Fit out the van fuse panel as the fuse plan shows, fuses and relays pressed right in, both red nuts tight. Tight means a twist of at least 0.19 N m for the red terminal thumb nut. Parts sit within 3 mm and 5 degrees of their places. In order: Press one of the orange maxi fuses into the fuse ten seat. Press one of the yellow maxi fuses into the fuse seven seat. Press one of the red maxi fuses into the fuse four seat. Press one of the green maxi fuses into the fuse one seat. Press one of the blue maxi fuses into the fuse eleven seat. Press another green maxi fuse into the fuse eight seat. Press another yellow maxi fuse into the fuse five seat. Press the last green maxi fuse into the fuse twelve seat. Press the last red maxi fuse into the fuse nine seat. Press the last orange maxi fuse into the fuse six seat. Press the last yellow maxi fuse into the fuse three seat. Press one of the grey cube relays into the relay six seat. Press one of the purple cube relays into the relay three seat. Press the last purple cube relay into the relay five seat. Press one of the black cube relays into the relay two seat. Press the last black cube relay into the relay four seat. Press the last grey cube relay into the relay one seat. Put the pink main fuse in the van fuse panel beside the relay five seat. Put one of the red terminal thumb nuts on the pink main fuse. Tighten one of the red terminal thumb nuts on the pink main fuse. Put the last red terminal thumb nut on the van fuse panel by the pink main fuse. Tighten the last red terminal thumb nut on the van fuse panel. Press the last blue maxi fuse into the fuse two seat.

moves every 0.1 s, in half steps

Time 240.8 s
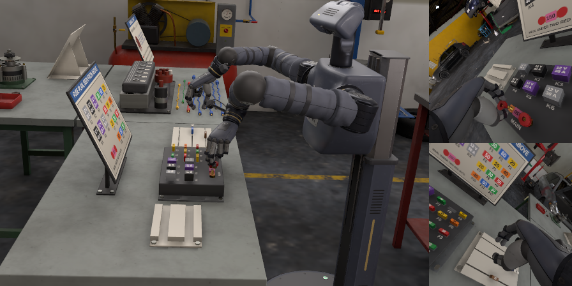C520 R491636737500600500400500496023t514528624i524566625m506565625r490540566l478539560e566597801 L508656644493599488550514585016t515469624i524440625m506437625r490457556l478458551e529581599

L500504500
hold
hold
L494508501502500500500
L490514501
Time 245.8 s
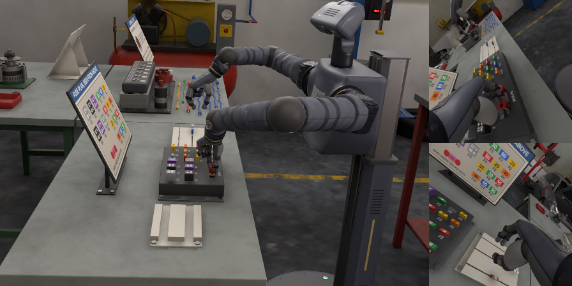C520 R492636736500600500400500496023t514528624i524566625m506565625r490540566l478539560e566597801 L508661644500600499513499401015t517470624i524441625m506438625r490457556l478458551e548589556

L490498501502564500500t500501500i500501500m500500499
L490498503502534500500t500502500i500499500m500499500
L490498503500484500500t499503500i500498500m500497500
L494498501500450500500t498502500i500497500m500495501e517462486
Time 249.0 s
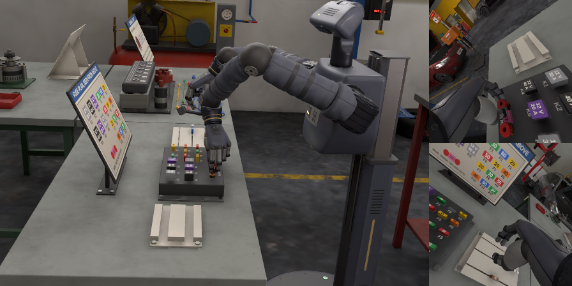C520 R491636736500600500400500496023t514528624i524566625m506565625r490540566l478539560e566597801 L506660644500600500470500596018t515466624i524435625m506432625r490460565l478461559e533565617

L504500498500526498500m500507498r500500497l501499497e498504482
L504500498500552498500t501491497r500500497l501499497e492518461
L504502498500580500500m500505498e489532435
L502502498500598502500t499488496i499506498m500505498r500500497l500500498e490542419
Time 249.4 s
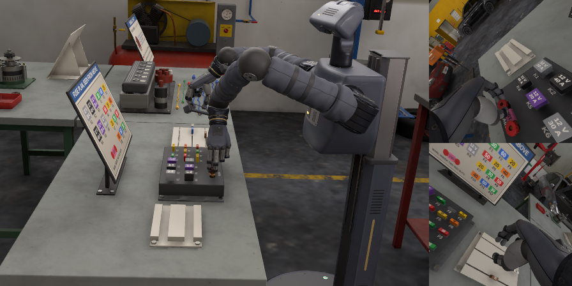C520 R491636737500600500400500496023t514528624i524566625m506565625r490540566l478539560e566597801 L506660644501600500498500600016t517467624i524436625m506434625r490460561l479460555e532568608

L500500498500604500500t499486495i499507498m500505498l500500498e495544412
L500500498500604500500t499484495m500506498r500499497l500500498e505538409
L498500496500606502500l500499498
L498500496500606502500r500499498
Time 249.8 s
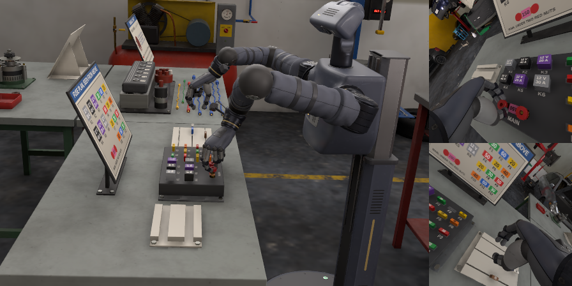C520 R491636737500600500400500496023t514528624i524566625m506565625r490540566l478539560e566597801 L507661644501600500575499566016t516468624i524438624m506435625r490459558l479460552e533575590

L498500496500606502500i499505499l500499499
L496500496500606500500t500483494m500505498r499499499l500499499e545490411
L496500496500606500500e552488414
L496500498502606502500
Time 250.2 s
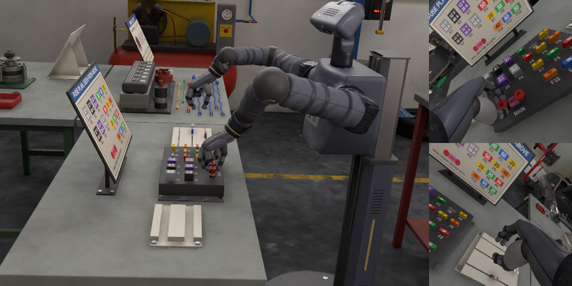C520 R492636736500600500400500496023t514528624i524566625m506565625r490540566l478539560e566597801 L507661644501600499600499493016t516468624i523438625m506436624r490458557l478458551e541573572

L494500499502602502500r500499499e546482443
L494502499502598500500
L494500499502572500500
L492498501502540502500
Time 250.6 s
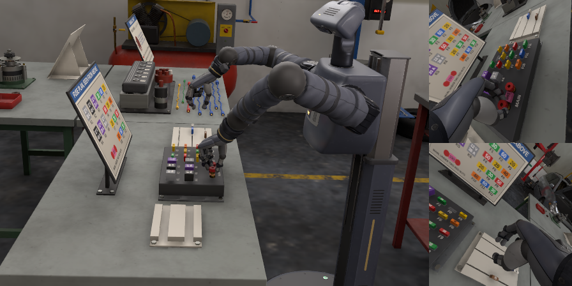C520 R492636736500600500400500496023t514528624i524566625m506565625r490540566l478539560e566597801 L508661644501600500573499432016t516468624i523438625m506436624r490457556l478458551e549566566

L492500501500522502500
L494500501500520500500t498483495m500504499e497468532
L494500503502520500500e498452544
L492500501500518502500e498464538
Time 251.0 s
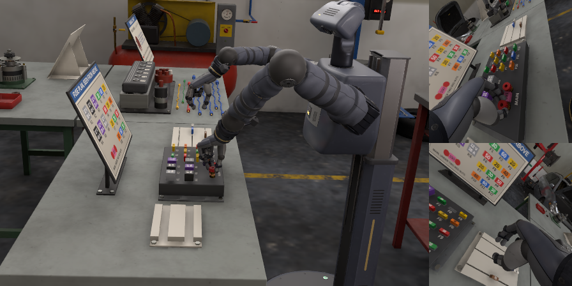C520 R492636736500600500400500496023t514528624i524566625m506565625r490540566l478539560e566597801 L508661644501600500562499422016t516468624i523438625m506436624r490457556l478458551e549559572

L492498501500518502500e499492510
L490500503500518500500e498526478
L490500503502518500500e499554452
L492500501502520500500t498482494i500503499m500503499
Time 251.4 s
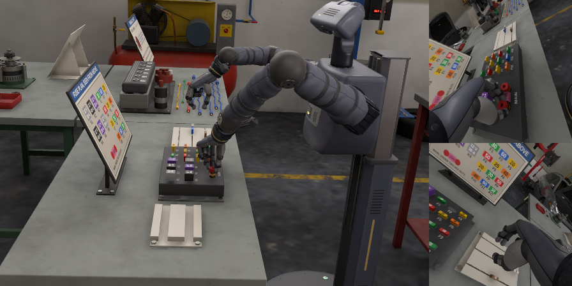C520 R492636736500600500400500496023t514528624i524566625m506565625r490540566l478539560e566597801 L508661644501600499549499413016t515469625i523439625m506437625r490457556l478458551e549563569

L492500503502522500500
L492500503500538502500e501598448
L492500503500556502500e497624452
L492500503502566500500t498484495m500502499e491624473
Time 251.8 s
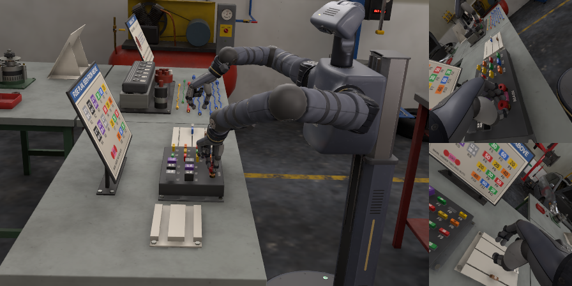C520 R492636736500600500400500496023t514528624i524566625m506565625r490540566l478539560e566597801 L507661644500600499529499404016t515469624i524439625m506436625r490457556l478458551e549583558

L492500503502566500500t499494499i500501500m500501500
L492500505502560500500t500501500i499500500m500499500
L495500507502522500500t499503500i500499500m500499500
L496500504502472500500t498503500i500497500m500497500
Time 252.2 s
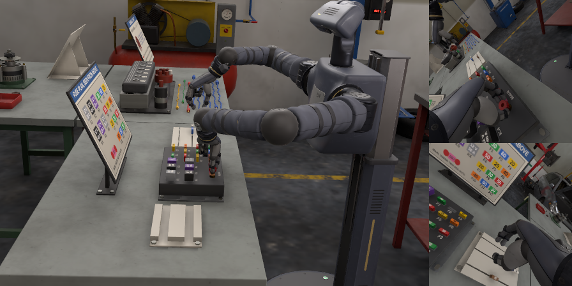C520 R491636737500600500400500496023t514528624i524566625m506565625r490540566l478539560e566597801 L507661644500600499485499401019t517471625i524438625m506436625r490457556l478458551e546595558

L498500500500444500500t498503500i500496500m500496500e519456486
L500500500500438500500t498504499i500496500r500500503l501502502
L500500500500438500500i500497500r500501504l501503503e511436505
L500500502500442500500t500501499i500497500m500499500r500502507l500501504
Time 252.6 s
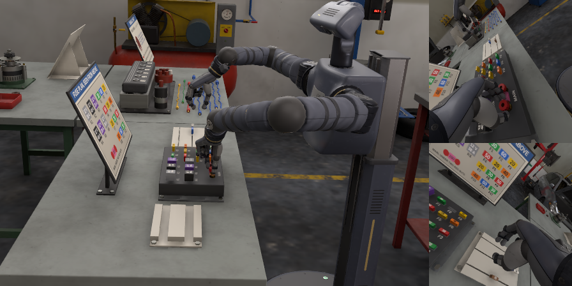C520 R491636737500600500400500496023t514528624i524566625m506565625r490540566l478539560e566597801 L506661644500600499530499405029t515476624i524433625m506432625r490458558l479460553e549584557

L500498500500446500500l500501503e503448514
L502500500502448498500t500499500r500499503e504488500
L502500500502450500500r500500502l500500502e503528488
L500500500500446500500r500500502l501500502e498558484
